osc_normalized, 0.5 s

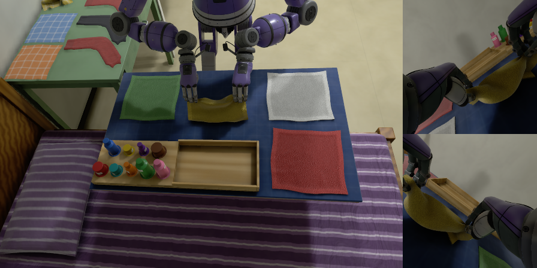R 379 -96 90, 29 2 -96, 95 7 29, 1, tips 17 43 122, 21 60 126, 5 59 125, -12 54 122. L 380 78 91, 29 -3 -96, -95 10 -29, 5, tips 15 -39 123, 21 -59 126, 3 -59 125, -13 -54 122. Base. Camera 1073 119 992, -50 -16 -85, -9 99 -13

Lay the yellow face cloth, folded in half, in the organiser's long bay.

[-0.163, -0.004, -0.144, 0.007, -0.080, 0.001, 1.00, 0.000, 0.000, 0.000, 0.000, 0.000, 0.000, 0.000, 0.000, 0.000, 0.000, 0.000, 0.000, -0.167, 0.000, -0.144, -0.007, -0.085, -0.002, 1.00, 0.000, 0.000, 0.000, 0.000, 0.000, 0.000, 0.000, 0.000, 0.000, 0.000, 0.000, 0.000, 0.000, 0.000, 0.000]
